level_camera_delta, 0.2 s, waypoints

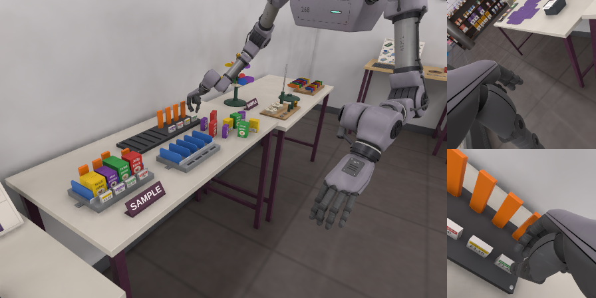R -141 580 1524, 0 100 -1, -85 0 53, 16, tips 15 31 125, 22 62 125, 5 62 125, -11 40 66, -27 38 59. L 277 440 541, 0 100 0, 77 0 64, 96, tips 15 12 123, 26 -105 124, 5 -106 125, -16 -106 122, -40 -102 103. Base. Camera 660, 2 47 88, 100 -4 0

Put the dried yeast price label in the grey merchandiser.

R500503501501501500501t500500500i500501500m500501500r500500499l500500500 L500500500500500500500 B500500500
